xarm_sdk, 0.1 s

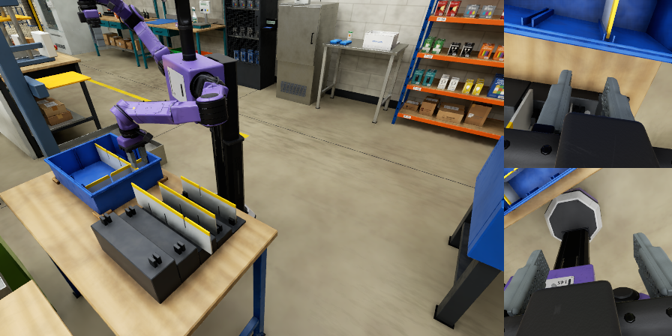R 379 -193 545, 0 0 -100, 0 -100 0, 94. L 419 251 173, 0 -1 -100, -95 -32 0, 36. Base. Camera 547 1238 763, -46 -68 -57, -83 56 -1
right.set_servo_cartesian([378.8, -192.7, 544.7, -179.9, 0.0, 0.1])
right.set_gripper_position(850)
left.set_servo_cartesian([419.2, 251.0, 173.5, -179.9, -0.5, -71.4])
left.set_gripper_position(321)
base.move(0.0, 0.0, 0.0)

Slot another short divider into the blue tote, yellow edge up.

right.set_servo_cartesian([378.5, -192.7, 544.9, -179.9, -0.1, 0.1])
left.set_servo_cartesian([390.6, 309.3, 173.3, -180.2, 0.1, -71.4])
